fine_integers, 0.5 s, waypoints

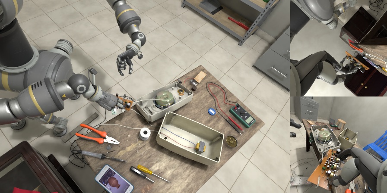R 567 -200 134, 6 27 -96, 98 -21 0, 59, tips 12 5 105, 21 77 105, 6 75 106, -8 36 48, -18 34 43. L 598 -57 177, 34 -94 -2, 92 33 19, 11, tips 13 -23 105, 12 -57 106, 5 -36 62, -9 -34 55, -18 -32 50. Camera 669 -588 853, 4 53 -85, 98 13 12
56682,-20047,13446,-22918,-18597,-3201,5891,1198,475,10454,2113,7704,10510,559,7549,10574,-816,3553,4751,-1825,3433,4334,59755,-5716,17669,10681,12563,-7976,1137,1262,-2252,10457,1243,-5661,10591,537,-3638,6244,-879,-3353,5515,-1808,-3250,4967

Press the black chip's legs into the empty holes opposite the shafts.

56678,-20054,13479,-22995,-18557,-3195,4521,1506,3813,9844,1935,5981,10446,518,5879,10269,-823,3520,4766,-1773,3341,4327,60097,-6466,17414,8728,15960,-9481,1137,1213,-2168,10442,1260,-5765,10535,527,-3654,6206,-790,-3359,5538,-1771,-3243,4953
